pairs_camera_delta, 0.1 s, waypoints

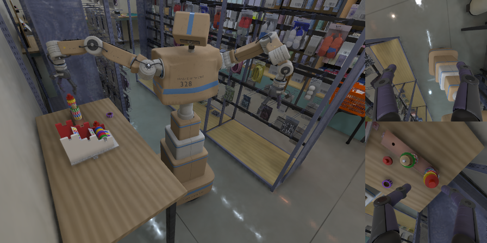R -717 -191 1161, -5 81 59, -95 -22 21, 65, tips 0 -41 146, 0 41 146. L 481 -69 1024, -5 80 60, -90 22 -36, 126, tips 0 75 146, 0 -74 147. Base. Camera 772, 5 -80 -60

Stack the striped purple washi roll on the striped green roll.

R: position x=+12 y=+0 z=-4 rotation rx=-0.2 ry=-7.5 rz=-5.8 grip=-1 thumb thumb_x=+0 thumb_y=+0 thumb_z=+0 index index_x=+0 index_y=+0 index_z=+0 | L: position x=+0 y=+0 z=+0 rotation rx=-0.1 ry=+0.0 rz=+0.0 | base forward=-1 left=+0 turn_left=+0.0
